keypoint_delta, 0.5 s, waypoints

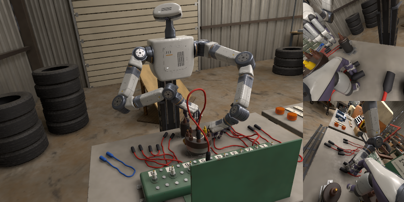R 183 548 1030, 8 99 10, 97 -5 -25, 33, tips 15 23 125, 23 70 126, 6 71 125, -9 40 66, -21 39 60. L 307 658 1010, 1 98 21, 96 5 -28, 29, tips 15 -25 124, 23 -69 126, 6 -68 125, -10 -40 66, -21 -39 60. Base. Camera 674, -3 37 93, 100 9 0

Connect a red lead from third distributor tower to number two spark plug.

R500500500496500502504500499t500499500i501500500m500500500r500500499l500500500 L498502500489499503511501497t500495500i500507500m500505500r500500500l500500499 B500500500
